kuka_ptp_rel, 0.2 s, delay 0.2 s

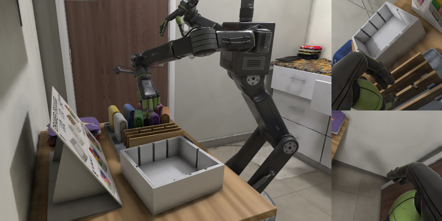R joints 118 56 -72 129 -88 101 -107, 365 -188 424, 0 0 -100, 100 0 0, 96, tips 15 -12 123, 21 106 124, 4 106 125, -13 107 122, -28 104 102. L joints 93 36 -111 77 78 -104 149, 519 330 137, -1 0 -100, 31 -95 -1, 13, tips 15 -33 124, 24 -61 125, 6 -61 126, -10 -40 66, -21 -39 59. Torso joints 456. Base. Camera 507 1311 488, -7 -94 -32, -100 7 0

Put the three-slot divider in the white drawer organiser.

R: PTP_REL {A1 -0.04, A2 0.00, A3 -0.03, A4 -0.05, A5 -0.05, A6 -0.03, A7 -0.05}
L: PTP_REL {A1 -0.10, A2 -0.25, A3 -0.06, A4 -0.36, A5 -0.01, A6 -0.09, A7 -0.15}
L: GRIP(12.5)
